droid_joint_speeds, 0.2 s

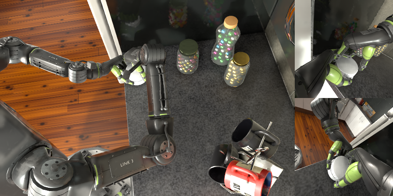R joints 53 23 -44 88 74 -83 -35, 501 -50 46, 0 -1 -100, 15 99 -1, 64, tips 15 -8 124, 15 99 126, 7 43 75, -10 40 66, -21 39 59. L joints 49 32 -81 110 -8 -48 136, 495 -47 25, 26 -81 -53, -96 -26 -7, 90, tips 16 -9 125, 25 -132 109, 6 -95 125, -9 -41 59, -21 -40 53. Torso joints 452. Camera 145 -502 942, 29 34 -90, 62 -78 -9

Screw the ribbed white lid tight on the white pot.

[0.00, -0.01, 0.00, 0.00, 0.00, 0.00, 0.01, 0.40, 0.000, 0.036, 0.005, -0.004, -0.024, 0.005, 0.000, 0.000, 0.000, 0.000, 0.000, 0.000, 0.000, 0.000, 0.000, 0.00, 0.00, 0.00, 0.00, 0.00, 0.00, 0.00, 0.22, 0.000, 0.000, 0.000, 0.000, 0.000, 0.000, 0.000, 0.000, 0.000, 0.000, 0.000, 0.000, 0.000, 0.000, 0.000, 0.000]
